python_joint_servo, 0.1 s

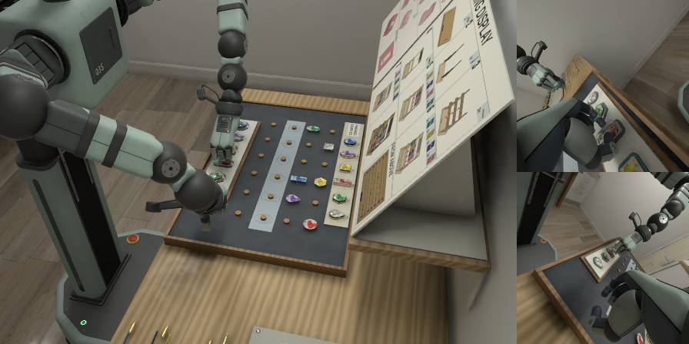R joints 124 49 27 97 22 -45 -128, 452 -259 81, 0 0 -100, -10 100 0, 10, tips 15 23 90, 14 56 91, 5 37 62, -8 34 55. L joints 107 18 52 109 19 -5 -89, 402 -30 47, 1 4 -100, -1 100 4, 6, tips 15 -26 91, 15 -50 91, 6 -38 53, -8 -36 48. Torso joints 763. Base. Camera 736 -904 805, -20 73 -65, 97 25 -3
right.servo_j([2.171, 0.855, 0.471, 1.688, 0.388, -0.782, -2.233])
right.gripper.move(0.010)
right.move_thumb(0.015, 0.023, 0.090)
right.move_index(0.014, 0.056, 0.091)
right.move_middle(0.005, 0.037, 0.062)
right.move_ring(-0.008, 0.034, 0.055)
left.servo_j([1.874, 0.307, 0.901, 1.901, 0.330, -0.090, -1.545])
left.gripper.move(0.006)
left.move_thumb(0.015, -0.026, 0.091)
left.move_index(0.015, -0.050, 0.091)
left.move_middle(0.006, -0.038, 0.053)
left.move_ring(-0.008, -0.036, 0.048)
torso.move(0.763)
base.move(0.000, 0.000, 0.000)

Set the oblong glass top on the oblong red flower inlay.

right.servo_j([2.170, 0.855, 0.471, 1.687, 0.388, -0.783, -2.234])
right.move_index(0.015, 0.055, 0.091)
right.move_ring(-0.008, 0.034, 0.054)
left.servo_j([1.873, 0.309, 0.898, 1.900, 0.328, -0.090, -1.548])
left.gripper.move(0.000)
left.move_thumb(0.014, -0.030, 0.089)
left.move_index(0.016, -0.046, 0.090)
left.move_middle(0.005, -0.038, 0.053)
